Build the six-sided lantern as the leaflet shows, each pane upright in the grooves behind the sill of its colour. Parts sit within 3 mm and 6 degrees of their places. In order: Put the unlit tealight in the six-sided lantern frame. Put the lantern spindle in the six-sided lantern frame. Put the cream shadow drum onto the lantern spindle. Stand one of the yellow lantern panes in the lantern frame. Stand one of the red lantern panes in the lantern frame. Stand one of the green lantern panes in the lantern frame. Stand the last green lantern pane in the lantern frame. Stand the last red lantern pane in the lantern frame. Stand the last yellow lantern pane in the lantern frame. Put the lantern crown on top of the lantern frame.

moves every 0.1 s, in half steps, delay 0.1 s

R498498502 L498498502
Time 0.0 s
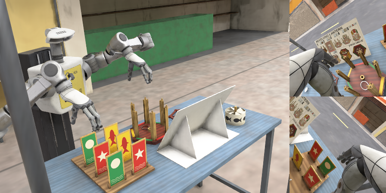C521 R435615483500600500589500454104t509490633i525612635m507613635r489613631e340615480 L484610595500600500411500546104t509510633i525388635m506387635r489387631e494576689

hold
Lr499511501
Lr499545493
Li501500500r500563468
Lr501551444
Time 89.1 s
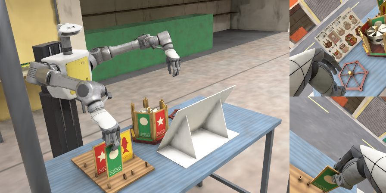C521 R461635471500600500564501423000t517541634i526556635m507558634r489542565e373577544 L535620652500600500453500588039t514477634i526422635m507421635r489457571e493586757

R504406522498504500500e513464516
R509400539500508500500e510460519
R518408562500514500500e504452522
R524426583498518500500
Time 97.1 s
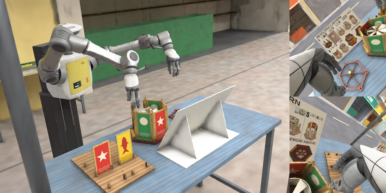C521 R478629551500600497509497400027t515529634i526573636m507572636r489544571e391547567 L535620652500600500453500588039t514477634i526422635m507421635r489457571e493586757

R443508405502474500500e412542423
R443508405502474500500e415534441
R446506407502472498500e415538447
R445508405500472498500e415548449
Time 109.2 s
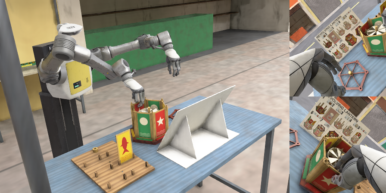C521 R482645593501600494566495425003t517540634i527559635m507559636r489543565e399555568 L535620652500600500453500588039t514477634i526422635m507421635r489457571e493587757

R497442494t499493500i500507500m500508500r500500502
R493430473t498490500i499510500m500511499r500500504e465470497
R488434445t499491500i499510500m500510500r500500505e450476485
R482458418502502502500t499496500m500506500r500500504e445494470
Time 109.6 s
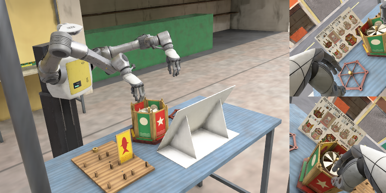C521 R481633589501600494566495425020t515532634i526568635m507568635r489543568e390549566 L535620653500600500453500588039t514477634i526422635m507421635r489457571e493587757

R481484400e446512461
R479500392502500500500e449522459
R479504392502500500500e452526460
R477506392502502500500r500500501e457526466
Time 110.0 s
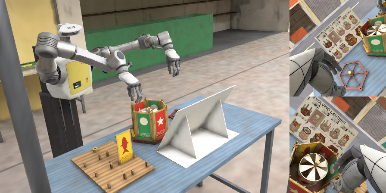C521 R478630568501600496566497425027t515529634i526572635m507572635r489543571e378552558 L536620652500600500453500588039t514477634i526422635m507421635r489457571e493586757

R478508394e462526471
R478508394502502500500e466526474
R480508394e471526477
R480508394e476524480
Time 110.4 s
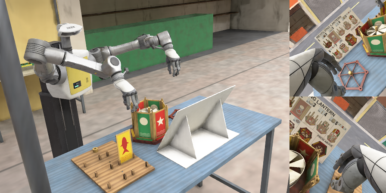C521 R473632545500600498565498424027t515529634i526572635m507572635r489543572e369557552 L535620652500600500453500588039t514477634i526422635m507421635r489457571e493587757

R478508394500500500500e481522483
R478508396502502500500e487522486
R481508400e496522489
R483506414
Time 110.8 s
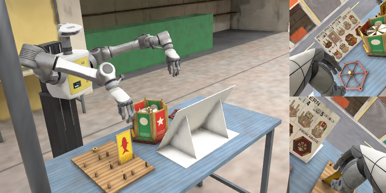C521 R469634522500600500565500424027t515529634i526572635m507572635r489543572e365561549 L535620652500600500453500588039t514477634i526422635m507421635r489457571e493587757

R485504432500500500500
R491500463
hold
hold
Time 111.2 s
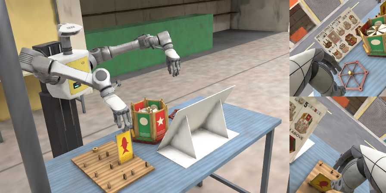C521 R467636509500600500565501424027t515529634i526572635m507572635r489543572e364563547 L535620652500600500453500588039t514477634i526422635m507421635r489457571e493586757

hold
R498496502
hold
R498508502t500503500i500497500m500496500
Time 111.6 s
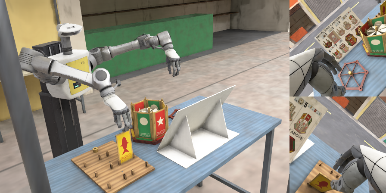C521 R467635509500600500565500424027t515529634i526572635m507572635r489543572e364563547 L535620652500600500453500588039t514477634i526422635m507421635r489457571e493586757

R497526505t501504500i500495500m500495500
R497540507i500495500m500495500
R499542504t501503500i500495500m500495500
R499532504t500503500i500495500m500495500
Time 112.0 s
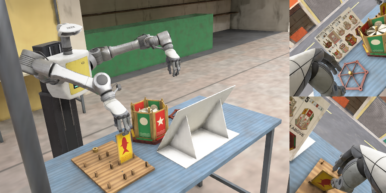C521 R467643510500600500565500424016t516533634i526566635m507566635r489543572e365566546 L535620652500600500453500588039t514477634i526422635m507421635r489457571e493586757

R496520503t500503500i500495500m500495500
R498508502t500503501i500495500m500495500
Rt500503501i500495500m500495500
Rt501504500i500494500m500494500
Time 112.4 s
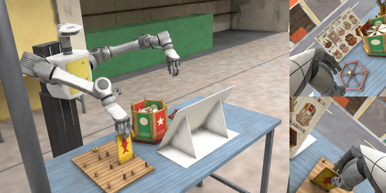C521 R467646510500600500565500424008t516537635i526561636m507560636r489543572e365568546 L535620652500600500453500588039t514477634i526422635m507421635r489457571e493586757

Rt501506500i500495500m500495500
Rt501506500
Rt501505499i499498499m500498499r500500499
R498492502t501510496i498495498m499495497r500501497
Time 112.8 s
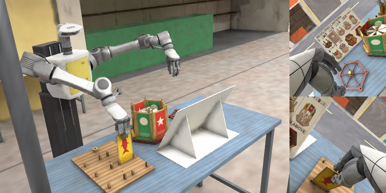C521 R467646510500600500565500424001t517540636i526557636m507557636r489543571e365568546 L535620652500600500453500588039t514477634i526422635m507421635r489457571e493586757

R498484502t501515494i498493497m499493496r500500497e507492505
R498470502t501515494m499493496r500500497e505486507
R498460502t501515495i498492497m499492496r500500497e503484507
R496458501t501515495r500500497
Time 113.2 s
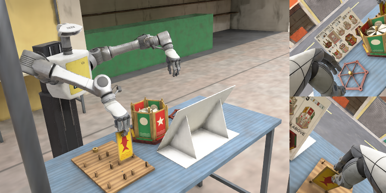C521 R467641510500600500565500424000t517541634i525556636m507556635r489543567e365565547 L535620652500600500453500588039t514477634i526422635m507421635r489457571e493586757

R498462502t501515495r500501497
R498474502t501515495r500501497
Rt501515495r500501497
Rt501515495r500501497
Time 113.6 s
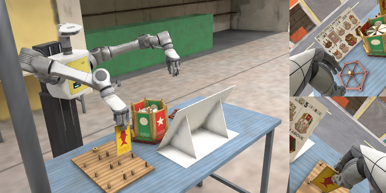C521 R467635510500600500564500424000t517540634i525556636m506555635r489545563e364563547 L535620652500600500453500588039t514477634i526422635m507421635r489457571e493586757

Rt501515495
Rt501515495r500501498
Rt500515495r500501499
Rt500515495r500501499
R499496504t500515495
R499496506t500515495
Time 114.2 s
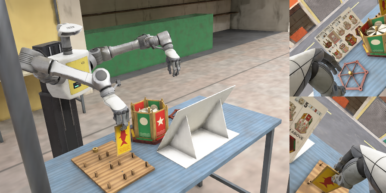C521 R467635510500600500565500424000t517540634i525556636m506555635r489546560e364563547 L535620652500600500453500588039t514477634i526422635m507421635r489457571e493586757

Rt500515495m500493497
Rt500515495
Rt500515495
Rr499499503
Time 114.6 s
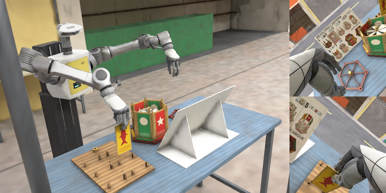C521 R467635510500600500565500424000t517540634i525556636m507555636r489546560e364563547 L535620652500600500453500588039t514477634i526422635m507421635r489457571e493586757

hold
hold
Rr500499501
hold
Rr500499501
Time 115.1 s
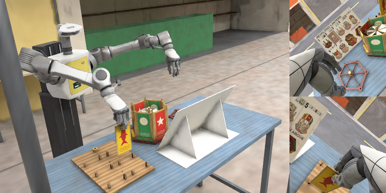C521 R467635510500600500565500424000t517540634i525556636m507555636r488544564e364563547 L535620652500600500453500588039t514477634i526422635m507421635r489457571e493586757

Rr500499501
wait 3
R499464506500498498500
R501432516500494498500
R503412536500484500500e492470514
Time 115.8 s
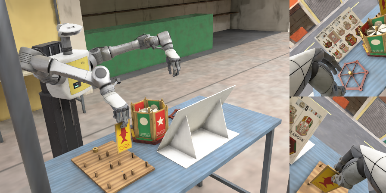C521 R467628512501600500566499425000t517540634i525556636m507555636r488544564e362561548 L535620652500600500453500588039t514477634i526422635m507421635r489457571e493586757

R504410554500474500500e491466516
R506420566500468500500
R508438572498464500500
R508452576498464500500
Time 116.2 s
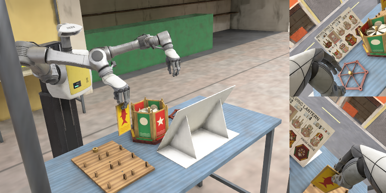C521 R469612525501600499581499442000t517540634i525556636m507555636r488544564e358555551 L535620652500600500453500588039t514477634i526422635m507421635r489457571e493587757

R508460576500462500500
R508464576502462500500
R508466576502462500500e506486509
R508466576502464500500
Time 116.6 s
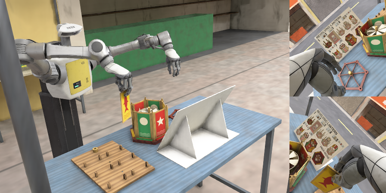C521 R471604540502600499594498466000t517540634i525556636m507555636r488544564e356553552 L535620652500600500453500588039t514477634i526422635m507421635r489457571e493587757

R509466578500464500500
R508466576500462498500
R508468576502462498500
R508472576502462500500e522492508
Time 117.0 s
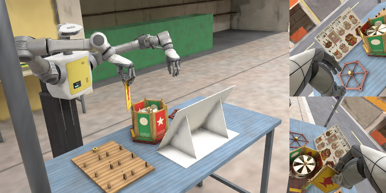C521 R473597556503600499600497493000t517540634i525556636m507555636r488544564e357551553 L535620652500600500453500588039t514477634i526422635m507421635r489457571e493587757

R508482576502464500500e526492507
R508502574502464500500e525500503
R506524564502468500500
R504544540502480500500
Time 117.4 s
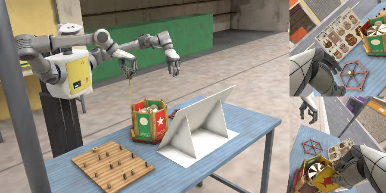C521 R475598572503600500598497519000t517540634i525556636m507555636r488544564e361550554 L535620652500600500453500588039t514477634i526422635m507421635r489457571e493587757

R501552514
R498536502
hold
hold
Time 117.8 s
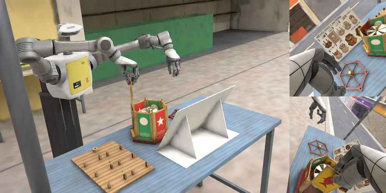C521 R476605573503600501598497522000t517540634i525556636m507555636r488544564e362553553 L535620652500600500453500588039t514477634i526422635m507421635r489457571e493586757

hold
R496500501
R498504500
R500508500
